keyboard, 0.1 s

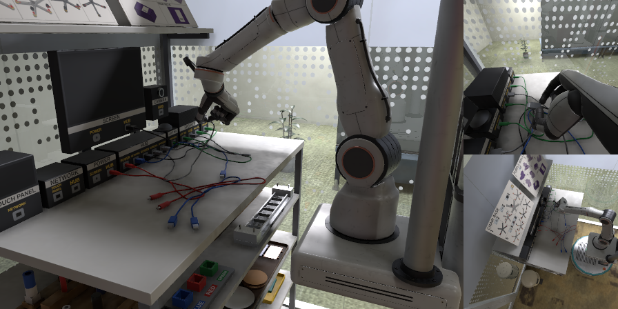R -91 300 1344, -42 82 38, 70 3 71, 3, tips 25 49 154, 26 82 156, 9 64 89, -14 62 80, -31 60 72. Base. Camera 415, 0 30 95, 100 1 0

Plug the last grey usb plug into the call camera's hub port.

> a8 r6 w10 q2 x3
